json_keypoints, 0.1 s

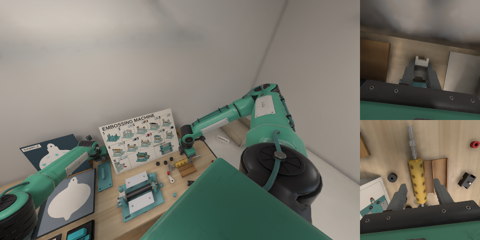R 403 -386 72, 0 0 -100, -96 27 1, 57. L 796 -18 23, 34 -12 -93, -33 -94 0, 23. Base. Camera 117 -61 752, 54 -52 -66, -69 -73 0
{"right": {"points": [403.1, -386.3, 192.3, 439.4, -396.6, 72.1, 365.7, -375.7, 72.5]}, "left": {"points": [755.2, -3.6, 135.0, 789.0, -38.3, 23.1, 803.1, 2.1, 23.0]}, "base": [0.0, 0.0, 0.000]}

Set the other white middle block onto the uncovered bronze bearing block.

{"right": {"points": [402.9, -386.3, 192.5, 439.2, -396.6, 72.3, 365.5, -375.6, 72.7]}, "left": {"points": [754.7, -0.9, 144.1, 789.9, -27.8, 32.2, 798.1, -9.5, 32.1]}}
